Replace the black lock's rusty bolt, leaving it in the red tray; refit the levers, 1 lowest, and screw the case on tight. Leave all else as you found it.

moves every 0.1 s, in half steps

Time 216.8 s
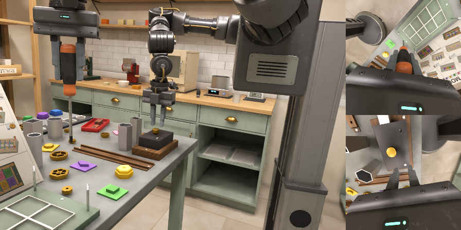C515 R491571478500600500596500472024e486475532 L449522379500600500401500484029e489440335

R483488559500406500500
R483498563500398500500
R483500563500396500500
R482500561500394500500
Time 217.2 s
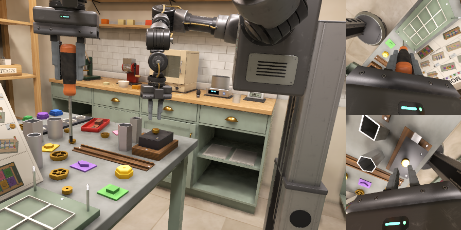C515 R487570491500600500591500541024e489471544 L449522380500600500401500484029e489440335

R480500562500396500500
R480498562500394500500
R481498564500394500500
R483500563500396500500e521482545
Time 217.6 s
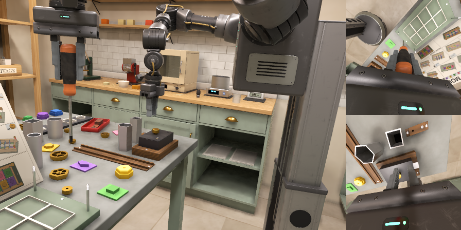C515 R483570504500600500539500592024e493469555 L449522380500600500401500484029e489440335

R483500563501394502500e521480541
R482498561501394502500e522478537
R482498561500394500500
R480498562500396500500
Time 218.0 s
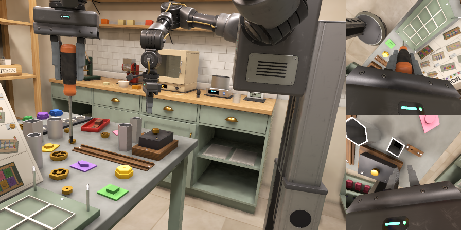C515 R479569517500600500466500594024e498464563 L449522379500600500401500484029e489441335

R482502561500396500500
R484512556500406500500e518506534
R488526548500420500500e516530534
R491552532500448500500e507562527
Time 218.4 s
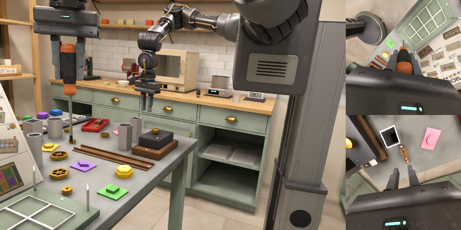C515 R476572528500600500415500553024e502466571 L449522380500600500401500484029e489441335

R495574515500470500500e501584519
R498590505
R501590502
R500574500
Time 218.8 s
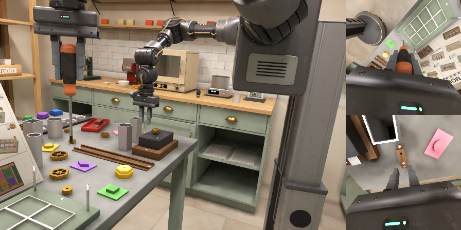C515 R475589530501600500409501541024e501482572 L449522380500600500401500484029e489440335

R502556499
R500534500
R500518500
R500508500
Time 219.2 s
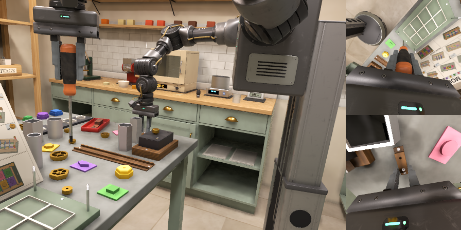C515 R475598530500600500409500541024e501489570 L449522380500600500401500484029e489440335

hold
hold
R500498500500500500492
hold
hold
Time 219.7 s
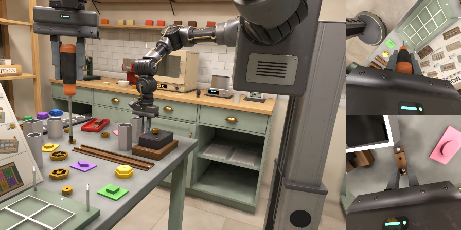C515 R475598530500600500409500541016e501489570 L449522380500600500401500484029e489440335

R500500500500500500493
hold
R502500499500500500497
hold
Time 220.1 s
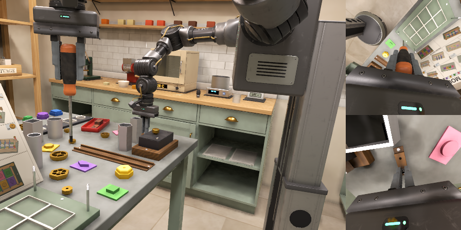C515 R475598530500600500409500541009e500489570 L449522380500600500401500484029e489440335

R500500500500500500497
R500498500500500500497
R500494500500500500497
R500484500
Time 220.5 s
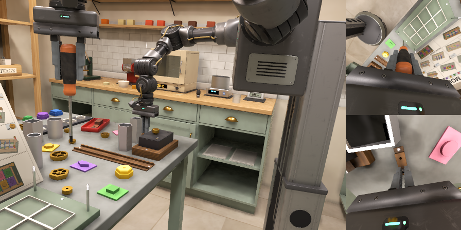C515 R475597530500600500409500541008e500489570 L449522380500600500401500484029e489440335

R500458500
R502432499500498500500
R508416492500490500500
R516414481500480500500
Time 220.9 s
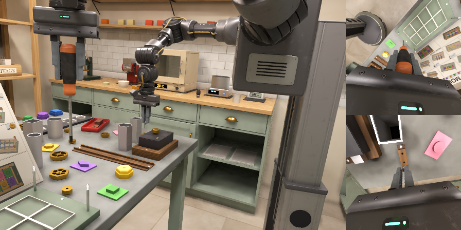C515 R476583529500600500407500537008e501480573 L449522380500600500401500484029e489440335

R533434458500456500500e493444483
R549460436500432500500e481458465
R564484419500414500500
R569494411500404500500
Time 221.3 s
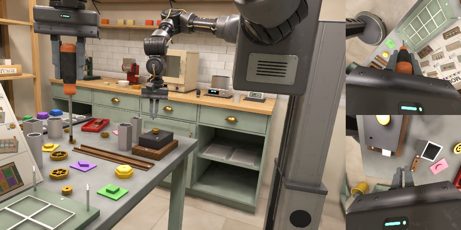C515 R487575515499600500401499487008e498471567 L449522380500600500401500484029e489440335

R572502407502402499500
R566504414500408500500
R555514430499424498500
R540524451499446498500e478520442
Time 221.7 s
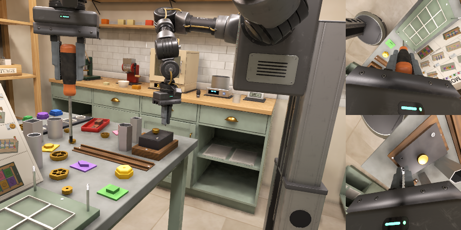C515 R500577499500600500426500432008e491473551 L449522379500600500401500484029e489440335

R523530473499470498500
R509528490500488500500
R502518499
R501510502
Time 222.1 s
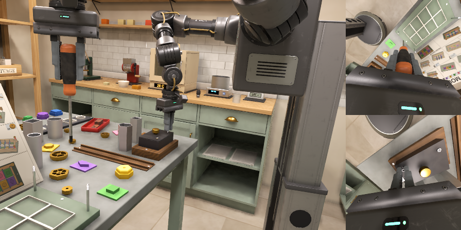C515 R502582497500600500433500426008e489477545 L449522380500600500401500484029e489440335

hold
hold
hold
R500506500
R500510500500508500500
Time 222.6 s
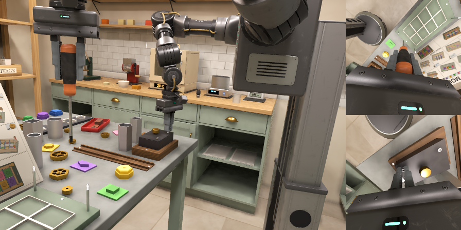C515 R502583497500600500433500426008e489478545 L449522379500600500401500484029e489440335

R500508500500544500500
R501504502500586500500
R501502502500608500500
R501502502500614500500e502508504
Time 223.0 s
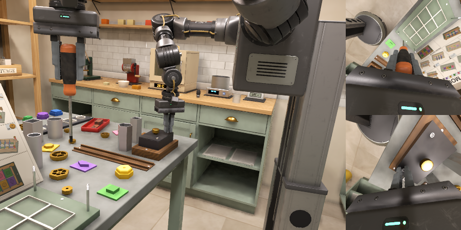C515 R502584497500600500405500468008e489481547 L449522379500600500401500484029e489440335

R501502502500612500500
R501502502500612500500
R501502502500614500500
R501502502500614500500
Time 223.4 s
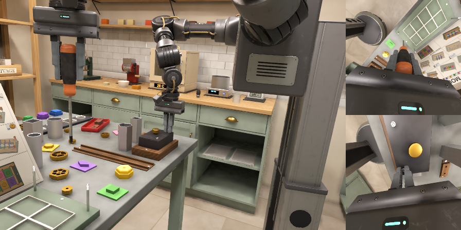C515 R502584497500600500411500547008e490483548 L449522379500600500401500484029e489441335

R503502501500612500500e500504500
R503502501500612500500
R503502501500614500500
R503502501500614500500
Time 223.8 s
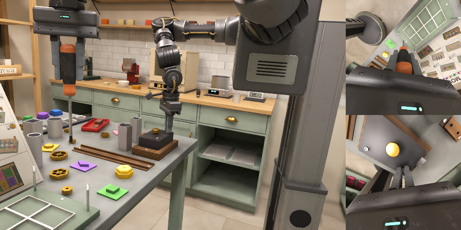C515 R502584497499600500472500596008e490484548 L449522379500600500401500484029e489440335

R503502501500614500500
R502502499500612500500
R502502499499612498500e501506502
R502502499499614498500
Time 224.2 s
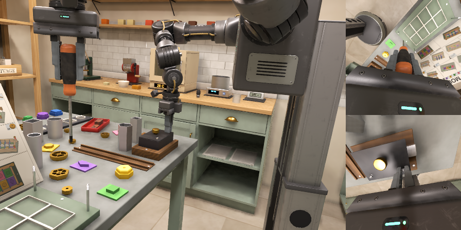C515 R502584497499600500550500586008e490486549 L449522380500600500401500484029e489440335

R502502499499612498500
R500502500500612500500
R500502500500614500500e501508502
R500502500500614500500
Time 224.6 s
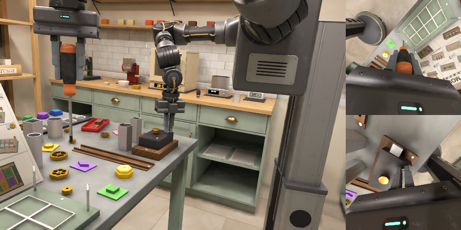C515 R502584497499600500597500523008e491488550 L449522380500600500401500484029e489440335

R500500500499612498500
R500500500499604498500
R500496500500568500500
R500494500
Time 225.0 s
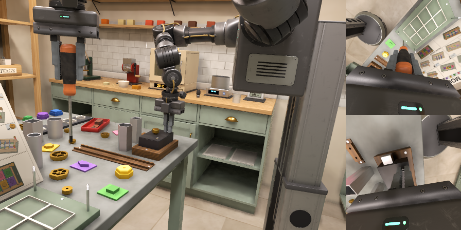C515 R501584497500600500590500456008e491490550 L449522380500600500401500484029e489441335

R500492500500504500500
hold
hold
R500492500500500500516
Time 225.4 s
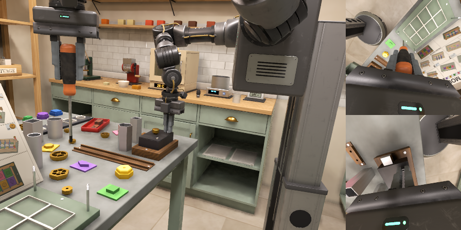C515 R501584497500600500589500454008e491490550 L449522380500600500401500484029e489441335

hold
hold
hold
hold
hold
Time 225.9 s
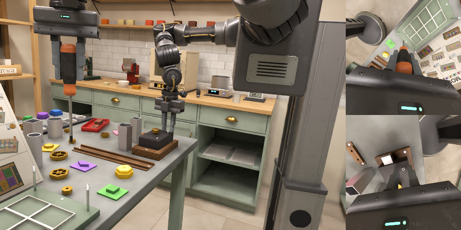C515 R501583497500600500589500454024e491489551 L449522379500600500401500484029e489441335

R501498502 L505500511
R503492501 L510504530
R502480504500498500500 L520508554
R499464509500492500500e499454503 L529510581
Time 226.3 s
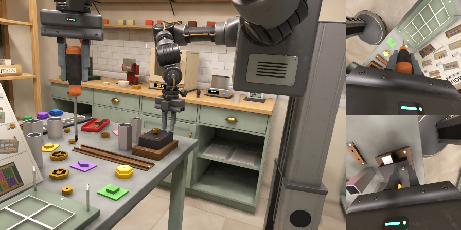C515 R502581497500600500589500455024e491488551 L451523385500600500401500484029e487440338

R493454525500480500500e503428514 L533512597
R489450546500462500500e515424537 L536514602
R485456569500444500500e531442569 L537514600502500499500
R480466588500428500500e545458588 L537514601
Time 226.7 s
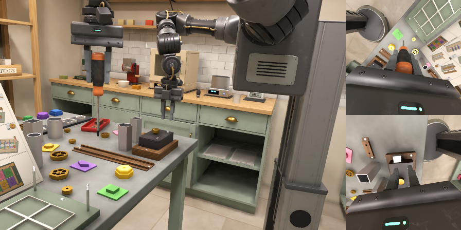C515 R499571505500600500598500479024e494474558 L458526405500600499401500484029e479438351

R477472601500418500500 L537514601
R475476603500412500500 L536514602
R474476604500410500500 L536514602e472492594
R475476603500410500500 L537514600e476494599
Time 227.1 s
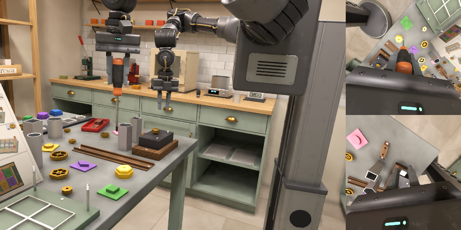C515 R494566526500600500593500538024e506468578 L466529426500600500401500484029e472436370

R475474603500410500500e570486575 L539518594e480500599
R475474603500410500500e566490561 L542522591502496499500
R477478596500416500500e560486551 L545528588502492499500
R478480587501424502500 L547530582500490500500
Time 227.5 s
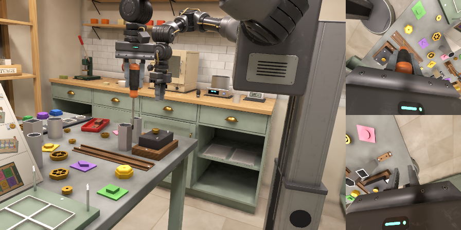C515 R489561547500600499553500585024e521465592 L474534446500600500402500481029e468438390

R483484568501440502500 L548532580500490500500
R489488546503458501500 L548532580500492500500
R495494526502476499500 L549532582502492499500
R498496510 L549532582502490499500e511526595
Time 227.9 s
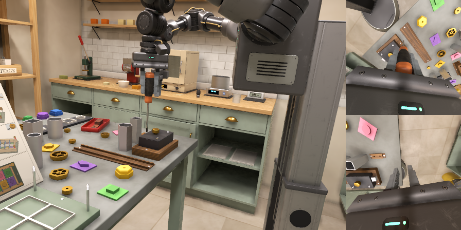C515 R486559558500600500522500597024e526463596 L484541463500600500403500475029e467443411

R498498501500498500500 L544530570500490500500e516522586
L534522555501494502500e515518567
L521514535503496501500e510512539
L510504513e504506516
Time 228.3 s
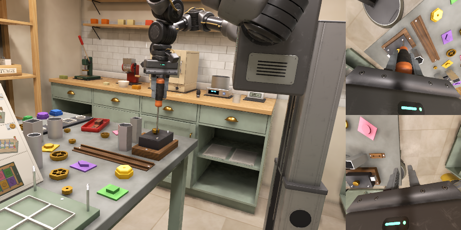C515 R486558559500600500521500598024e526463596 L492546475500600500405500470029e470447425

hold
L498498496
hold
L500502500
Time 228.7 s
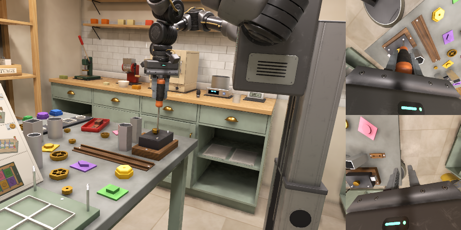C515 R486558558500600500522500598024e526463596 L492546475500600501405500469029e470447425

L500510500498500501500
L497518499
L497520499
L499518498499508498500
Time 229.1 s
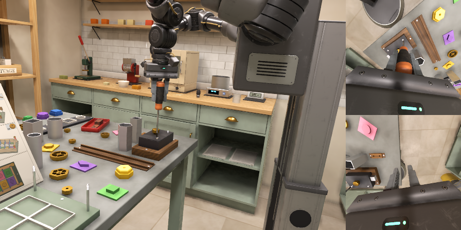C515 R486558558500600500522500598024e526463596 L491549475500600500405500469029e469450427

L502510499500548500500
L499506498501590502500e507490506
L499504498498614501500
L499504498498620501500e513480512
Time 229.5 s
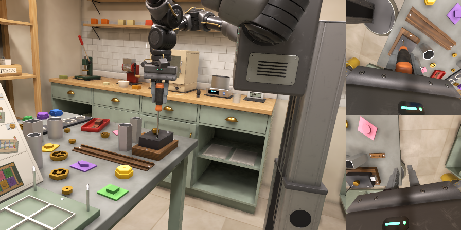C515 R486558558500600500522500598024e526463596 L492550475500600500402500522029e470448427

L499504498499620503500
L499504498501620502500
L499504498501620502500
L499504498501620502500e513484510
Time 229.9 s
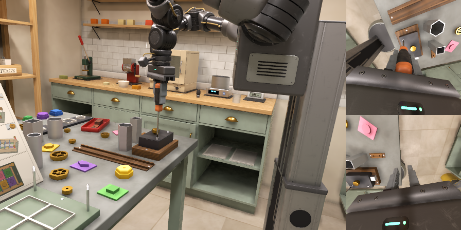C515 R486558558500600500522500598024e526463596 L492550475500600500453500588029e472445428

L499504498499620503500
L499504498499622503500
L497504499499622503500e513484510
L497504499500622500500
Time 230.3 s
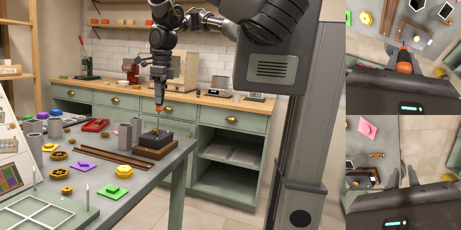C515 R486558558500600500522500598024e526463596 L492550475500600500536500593029e474442430

L497504499500620500500e513484510
L499506498501620502500
L499506498501620502500
L497506499500622500500e513486512
